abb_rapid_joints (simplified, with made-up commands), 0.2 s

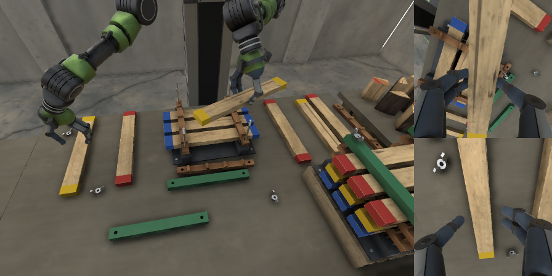R joints 40 13 65 -36 -56 -115, 420 -580 75, 0 1 -100, 1 100 1, 65, tips 0 -42 145, 12 40 146, -12 41 147. L joints -38 2 103 -34 -84 -123, 456 9 223, 0 0 -100, 92 39 0, 44, tips 0 30 145, 12 -31 146, -12 -31 146. Torso joints 825. Base. Camera 965 -222 629, -64 14 -75, 19 98 3
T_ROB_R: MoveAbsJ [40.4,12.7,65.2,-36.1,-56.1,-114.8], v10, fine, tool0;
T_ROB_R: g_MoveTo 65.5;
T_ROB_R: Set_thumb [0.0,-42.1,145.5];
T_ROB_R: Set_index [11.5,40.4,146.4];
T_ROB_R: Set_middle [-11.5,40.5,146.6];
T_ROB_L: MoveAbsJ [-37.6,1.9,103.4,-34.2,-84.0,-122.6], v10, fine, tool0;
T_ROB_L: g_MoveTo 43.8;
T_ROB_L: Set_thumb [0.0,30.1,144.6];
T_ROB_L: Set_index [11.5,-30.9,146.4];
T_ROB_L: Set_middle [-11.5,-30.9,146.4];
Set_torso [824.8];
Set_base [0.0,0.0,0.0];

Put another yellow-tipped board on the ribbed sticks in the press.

T_ROB_R: MoveAbsJ [40.9,13.5,63.2,-36.7,-54.7,-114.2], v40, fine, tool0;
T_ROB_R: g_MoveTo 66.1;
T_ROB_R: Set_thumb [0.0,-42.4,145.5];
T_ROB_R: Set_index [11.5,40.8,146.4];
T_ROB_R: Set_middle [-11.5,41.3,146.5];
T_ROB_L: MoveAbsJ [-41.7,5.3,99.2,-31.4,-79.0,-127.9], v200, fine, tool0;
T_ROB_L: g_MoveTo 29.0;
T_ROB_L: Set_thumb [0.0,5.5,136.7];
T_ROB_L: Set_index [11.5,-9.9,141.1];
T_ROB_L: Set_middle [-11.5,-9.9,141.1];
Set_base [0.0,0.2,0.0];
